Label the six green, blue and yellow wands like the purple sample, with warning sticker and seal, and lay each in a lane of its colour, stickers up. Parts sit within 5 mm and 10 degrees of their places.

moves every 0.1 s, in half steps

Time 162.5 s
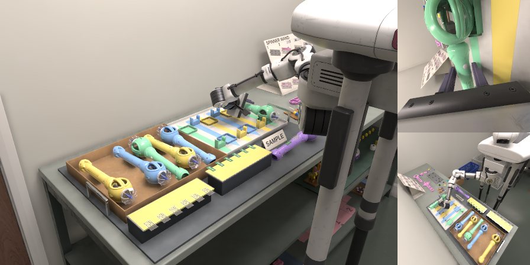C528 R558657608566544561468590470037e590585539

R500502500490500512500e516488496
R500502498476500526500
R500502498464500538500
R498502498456500544500
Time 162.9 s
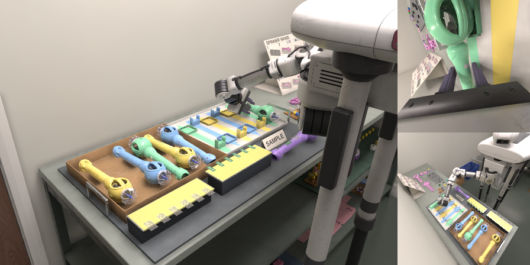C528 R558657608557563553454578457037e597583537

R496502498454500548500e560504486
R496502498454500550500
R498502498452500550500
R498502498452500548500
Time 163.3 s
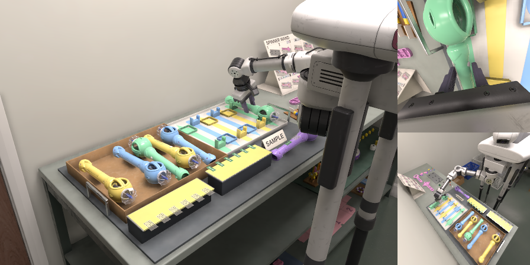C528 R558658607528593526432538437037e609586534

R496502498454500548500e516536496
R496502496454500548500
R496498496454500550500
R496498496454500548500
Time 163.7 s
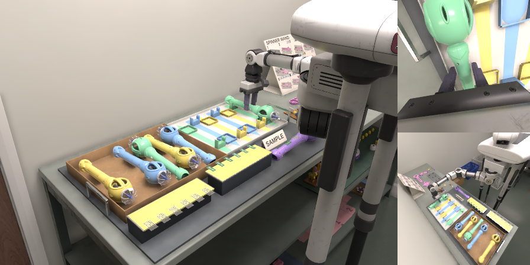C528 R557658607491599493427489433037e610596534

R498502498462500540500
R498502498470500528500
R500500500484500516500
R500500500494500506500
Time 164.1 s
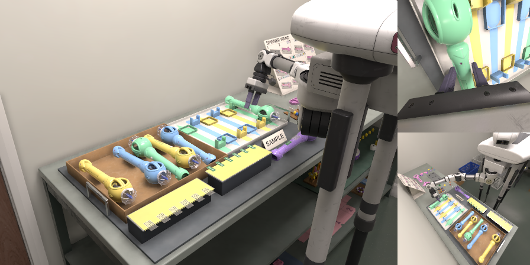C528 R556658606469591472433458438037e602602537

R500498500
Re500490498
hold
hold
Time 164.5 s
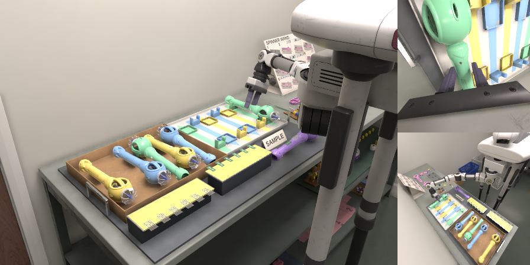C528 R556657606468590471434457438037e601601537

hold
hold
hold
R500504498500498500500
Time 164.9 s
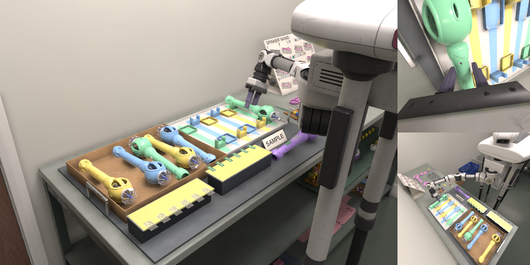C528 R556658606469591471434458438037e601601537

R500506498500496500480
hold
R500502500
hold
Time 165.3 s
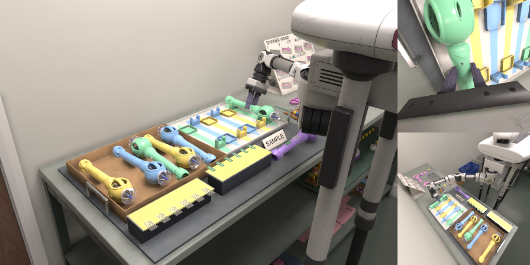C528 R556658606469591471435457437032e601602537

hold
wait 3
R502500500510500490500
R502500500520500478500
R502498502532500468500
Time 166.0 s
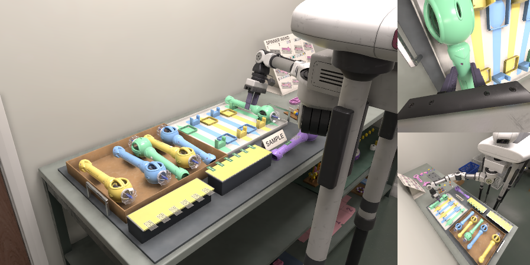C528 R557658606477595478431468435031e605600536

R502496502538500462500
R504496502542500458500e526448492
R504496502542502456500
R504496502542502456500
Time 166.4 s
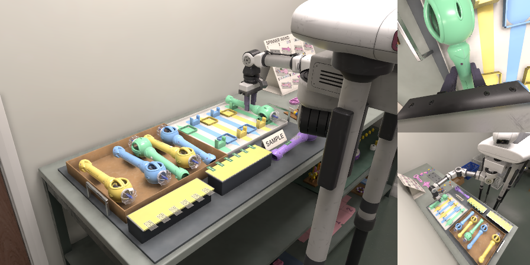C528 R558658607507599507427510432031e611591534

R502496502542500456500
R502498502542500456500
R502498504542502454500e456466510
R502498504542502454500
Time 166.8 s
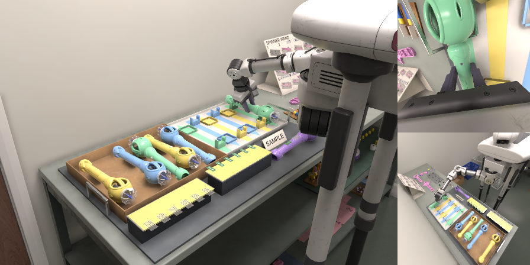C528 R558657607539585536438553443031e605583535

R502498502542500454500
R502500502540500456500
R502498502538500460500e434508515
R502500500530500468500
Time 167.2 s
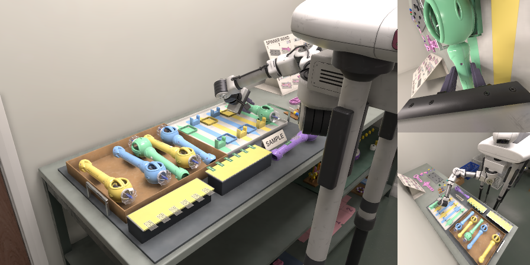C528 R558657608562554557460584464031e592583538

R502502500520500478510
R502502500510502490506
hold
hold
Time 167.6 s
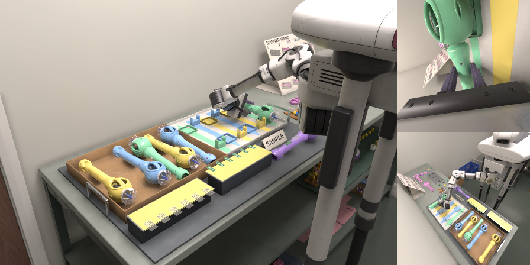C528 R559657608568541561470591472031e588584539

R500502498498500500500
R500500500
R500500500
hold
hold
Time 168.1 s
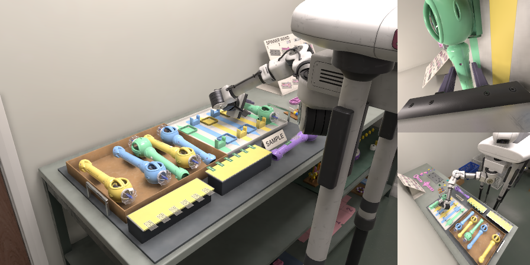C528 R559657608568542561470591472037e588584539

R482488484
R466472468
R464436468e492458494
R472410474496496504500e506434488
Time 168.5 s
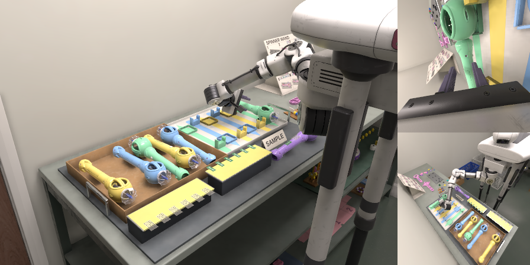C528 R552648602567542561469591471037e586580539

R458422464484476516500
R438456446468454528500
R419486429456440530500
R409504421450434528500e586508481
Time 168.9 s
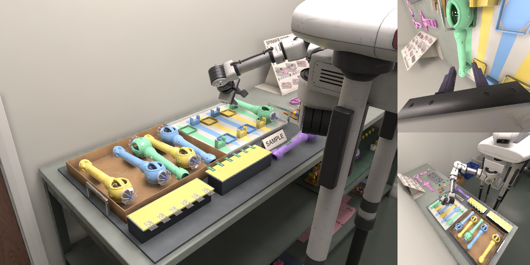C528 R538639590534568565469574440037e598568534

R405510413448428522500
R405508409450424516500
R403506403452420508500e520520498
R403506399456420502500e496520506
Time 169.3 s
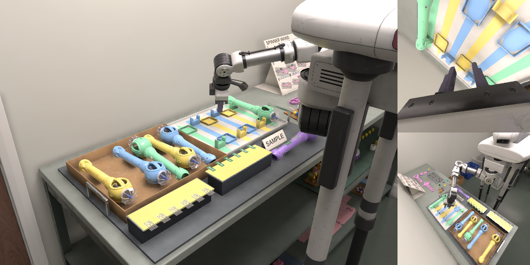C528 R521641573500588548500548412037e608573532

R403506399464418498500e476518512
R407504399472418494500
R409502399478418492500
R411502401482420492500e432524523
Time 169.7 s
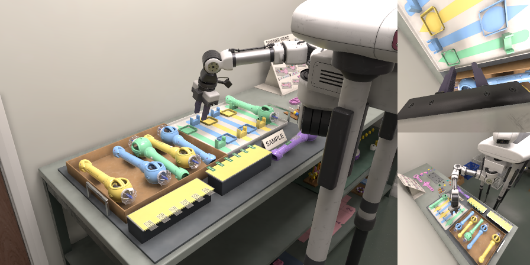C528 R498641549482597518560525424037e600577535

R413504403488420494500e424518519
R413502403492420494500e414514515
R415500403494420494500e406516511
R417500405496420494500e402518507
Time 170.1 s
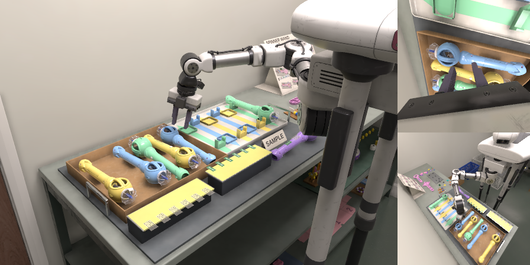C528 R482642531481598503591518463037e582580539

R417500407496420494500e396518501
R417502407498420492500e382514491
R419502407500420490500e378510481
R421502409502420486500e368504467
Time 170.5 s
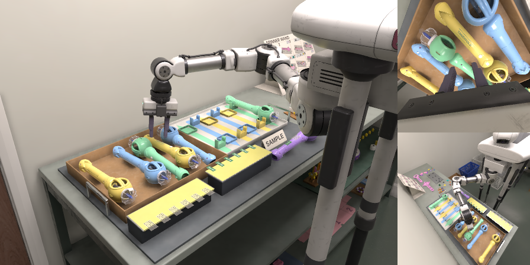C528 R464642511490599492597512520037e558583537

R423502413506420484500e364500453
R427510419508426486500e374502445
R450530442506448490500
R474546470504470494500
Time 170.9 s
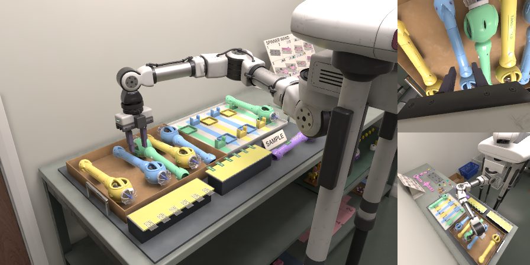C528 R449646494506600495574499567037e532584527

R490536490
R496514498
R500504500
hold
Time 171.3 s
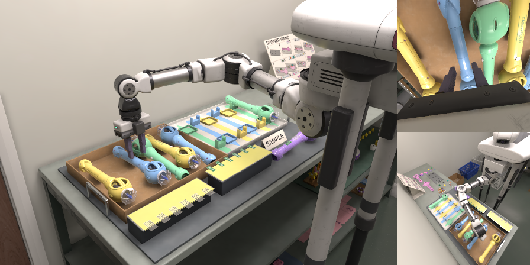C528 R448650494506600495572499570037e530587526

hold
hold
hold
R502522500
R504544500
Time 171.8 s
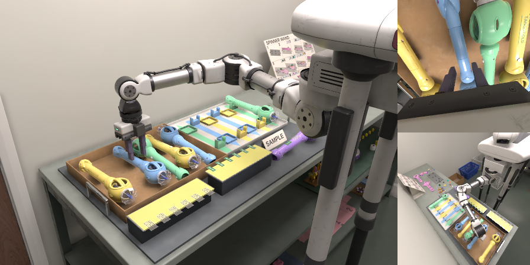C528 R448653494506600495572499569037e530588526

R504552498e502518502
R502544498
R502524498
R500508500
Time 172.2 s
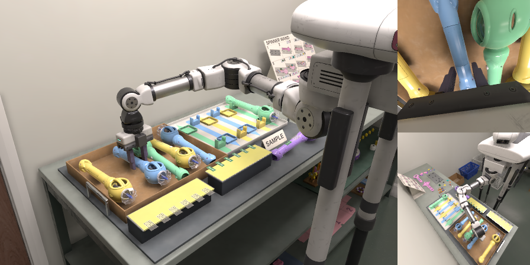C528 R449660493506600495572499569037e530592526

hold
R500500500500500500481
hold
hold
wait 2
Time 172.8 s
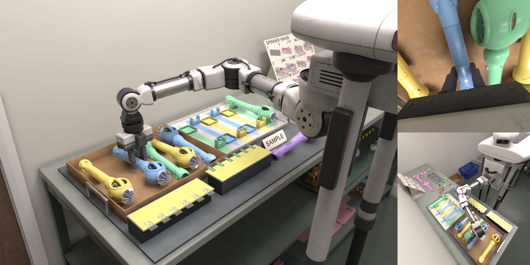C528 R449660494506600495572499569030e530592526

hold
hold
hold
R500472500
R500438502
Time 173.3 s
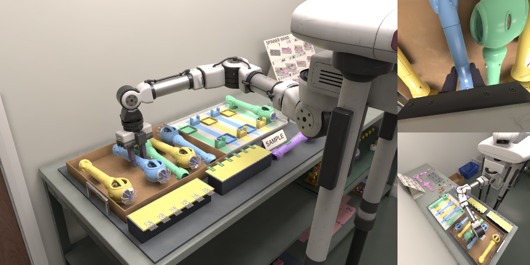C528 R449656494506600495572499569029e530591527

R506406508e514450504
R516396518e524444508
R540422548500500502500e550462524
R565462576502500502500e580480537
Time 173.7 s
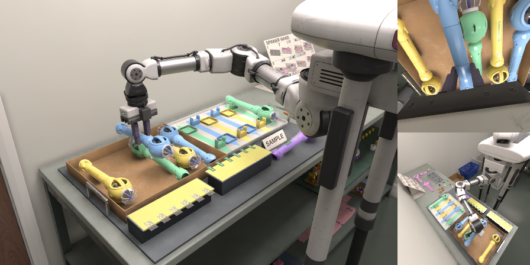C528 R453639498505600496572499570029e536581529

R579488593e596490541
R583498595500500502500e600498537
R583500595500500502500e602502531
R583500595502502502500e598502523
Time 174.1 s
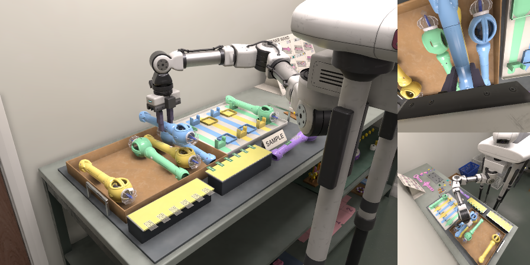C528 R473638521503600497572500569029e557580537

R583500597502502502500e600504517
R583500595e596506511
R583500595502500502500e590504505
R581500595e588500499
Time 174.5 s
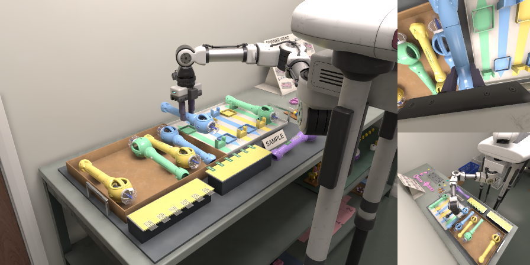C528 R491638541501600498573501569029e578581539

R581500595502502502500e582500495
R581502595502502502500e574508493
R577516591e564518494
R567534579502500502500e552522494
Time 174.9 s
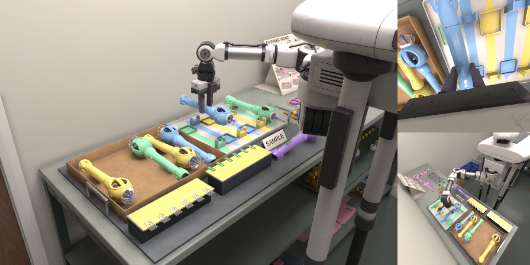C528 R508640560499600499573501568029e594583538

R542550548e534524496
R516556518e512526500
R502538502
hold
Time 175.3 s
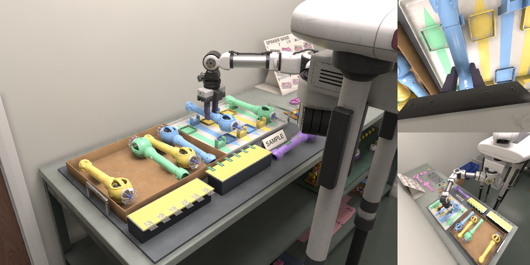C528 R512650565499600499573501568029e598588538

R500500500
hold
hold
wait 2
R500520500500500498500
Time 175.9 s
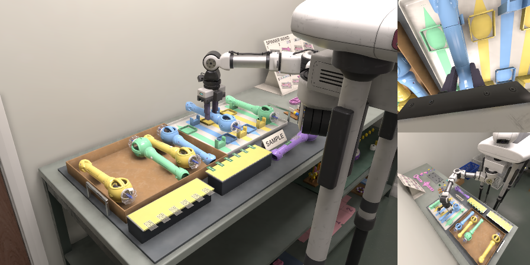C528 R512650565499600499573501568029e598588538

R498542500
R498546500
R500536500500500500510
R502520498500500500509
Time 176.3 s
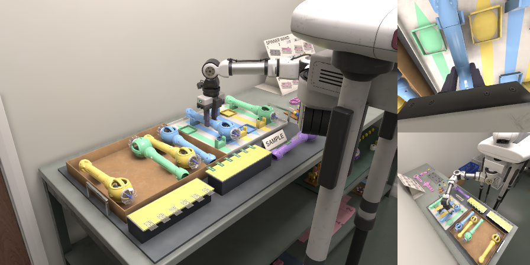C528 R511658565500600499573501568029e597593538

hold
R500500500
hold
hold
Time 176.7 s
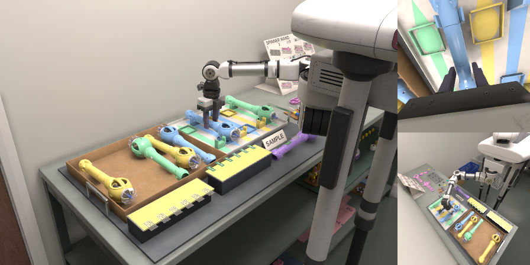C528 R512659565500600499573501568038e597594538

hold
hold
hold
R500472500e498480500
R498444498e496466500
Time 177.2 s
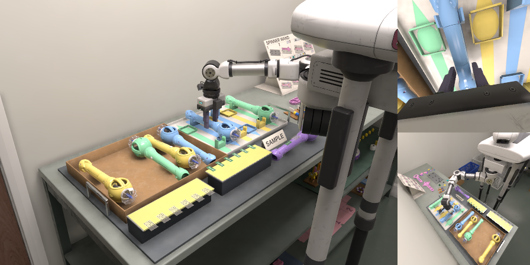C528 R512657565500600499573501568038e597592538

R490422488502500496500e486452500
R478420472504500494500
R456446444508500488500
R435480422512498482500e416466507
